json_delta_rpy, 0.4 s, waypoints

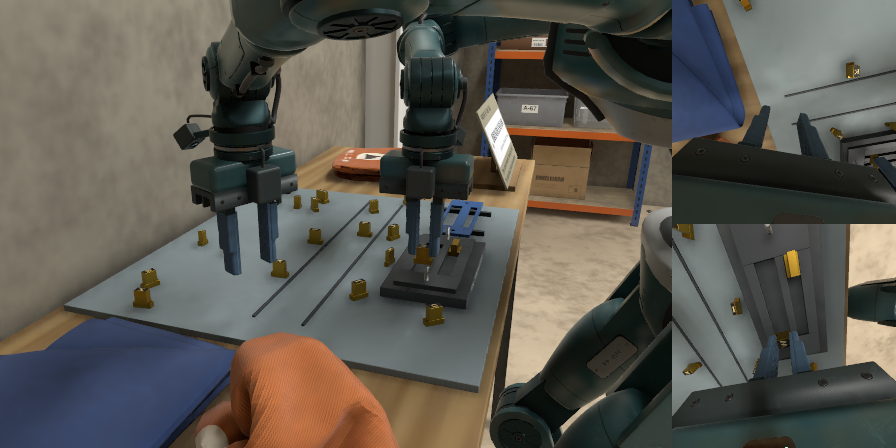R 291 85 66, -1 0 -100, -100 -1 1, 16. L 459 246 90, 0 -1 -100, -44 -90 1, 39. Base. Camera 144 796 355, 33 -88 -34, -94 -35 -1

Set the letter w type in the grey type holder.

{"right": {"position": {"x": 0.9, "y": 0.2, "z": -5.1}, "rotation": {"roll": 0.1, "pitch": 0.1, "yaw": 0.0}, "grip": 0.10}, "left": {"position": {"x": 0.0, "y": -0.3, "z": 0.1}}, "base": {"forward": -0.1, "left": 0.0, "turn_left": 0.0}}
